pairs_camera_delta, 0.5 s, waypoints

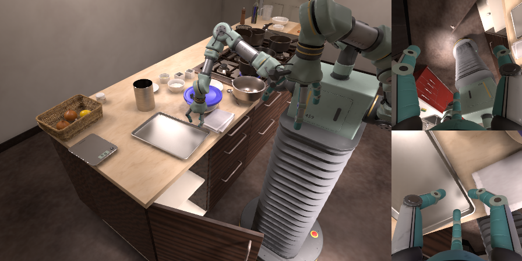R 6 -53 1471, -9 71 70, 99 11 2, 50, tips 0 -33 147, 28 17 147, -28 17 147. L 270 -67 714, 0 77 64, -79 -39 47, 142, tips 0 82 147, 71 -41 147, -71 -41 147. Camera 1876, 0 -77 -64

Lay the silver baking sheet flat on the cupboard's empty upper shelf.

R: position x=+12 y=-1 z=+11 rotation rx=+1.0 ry=-0.2 rz=-1.5 grip=+1 thumb thumb_x=+0 thumb_y=+0 thumb_z=+0 index index_x=+0 index_y=+0 index_z=+0 middle middle_x=+0 middle_y=+0 middle_z=+0 | L: position x=+0 y=+0 z=+0
